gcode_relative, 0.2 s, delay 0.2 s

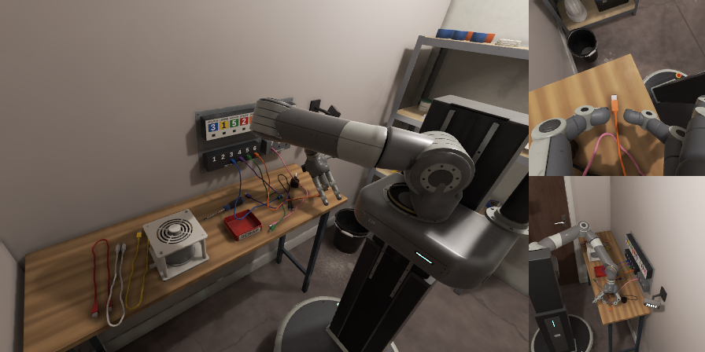R -169 -444 890, -38 15 -91, 40 92 -1, 19, tips 0 -23 158, 30 125 157, 0 20 160, -30 125 157. Base. Camera 658 162 1562, -52 -66 -55, -81 58 7

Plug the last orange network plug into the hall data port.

G91 G1 X-0.4 Y-0.1 Z-1.3 A0.0 B0.0 C0.0 S19.3
